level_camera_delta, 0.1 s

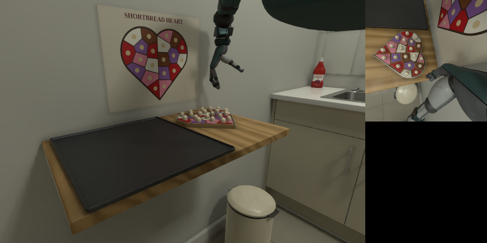R 193 86 888, 59 80 -13, -78 60 17, 96, tips 16 -12 123, 21 103 125, 4 106 126. Base. Camera 234, 0 30 96, 100 1 0

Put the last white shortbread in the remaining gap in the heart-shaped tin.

done
